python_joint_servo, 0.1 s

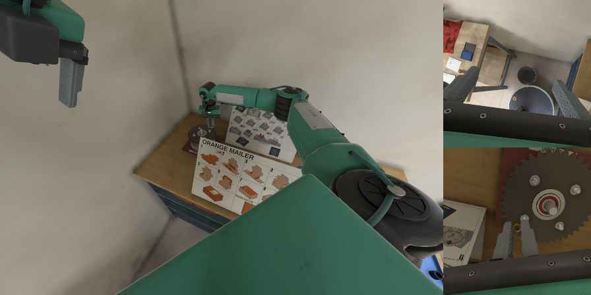R joints 79 37 -89 66 -96 82 -120, 726 -315 152, -1 -1 -100, 51 86 -1, 12. L joints 151 15 -105 106 133 -115 -66, 379 99 619, 10 59 -80, 64 -66 -40, 110. Torso joints 806. Base. Head -30 49. Camera 124 -41 714, 57 -33 -75, -50 -87 0
right.servo_j([1.374, 0.647, -1.551, 1.157, -1.681, 1.423, -2.092])
right.gripper.move(0.012)
left.servo_j([2.634, 0.268, -1.837, 1.857, 2.329, -2.012, -1.150])
left.gripper.move(0.110)
torso.move(0.806)
base.move(0.000, 0.000, 0.000)
head.move(-0.520, 0.851)

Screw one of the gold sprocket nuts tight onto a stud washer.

right.servo_j([1.382, 0.466, -1.547, 0.884, -1.675, 1.416, -2.288])
right.gripper.move(0.007)
left.servo_j([2.634, 0.268, -1.837, 1.857, 2.330, -2.012, -1.149])
head.move(-0.518, 0.851)
